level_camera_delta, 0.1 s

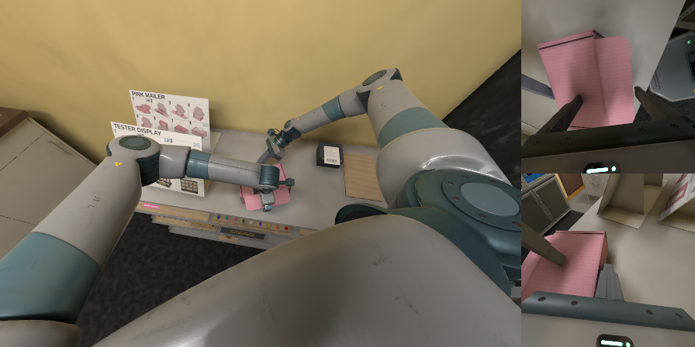R -23 722 501, -65 71 -29, -22 19 96, 0. L 8 705 335, -5 97 24, 21 25 -95, 125. Base. Head -26 57. Camera 1649, 0 84 54, 100 0 0

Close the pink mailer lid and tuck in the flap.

R502500495500501500500 L499495510500500500501 B500500500
